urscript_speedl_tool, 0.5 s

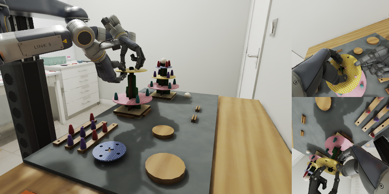R -93 116 721, 45 13 89, -5 99 -12, 0, tips 17 42 122, 24 55 124, 7 55 124, -10 43 56, -22 42 51. L -66 102 776, -5 94 -34, -95 6 31, 47, tips 15 -16 124, 23 -78 126, 6 -78 125, -10 -40 66, -21 -39 60. Base. Camera 326, 0 30 95, 100 0 0

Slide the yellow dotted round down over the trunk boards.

speedl(in_tool([0.000, 0.068, 0.007, 0.00, 0.00, 0.00]), a=5) # right
rq_move(255) # right
set_thumb([0.000, 0.000, 0.000]) # right
set_index([0.000, 0.000, 0.000]) # right
set_middle([0.000, 0.000, 0.000]) # right
set_ring([0.000, 0.000, 0.000]) # right
set_little([0.000, 0.000, 0.000]) # right
speedl(in_tool([-0.022, 0.004, 0.064, 0.00, 0.00, 0.00]), a=5) # left
rq_move(108) # left
set_thumb([-0.002, 0.009, 0.001]) # left
set_index([0.000, -0.005, 0.000]) # left
set_middle([0.000, -0.008, 0.000]) # left
set_ring([0.000, 0.000, 0.000]) # left
set_little([0.000, 0.000, 0.000]) # left
set_base([0.000, 0.000, 0.000])
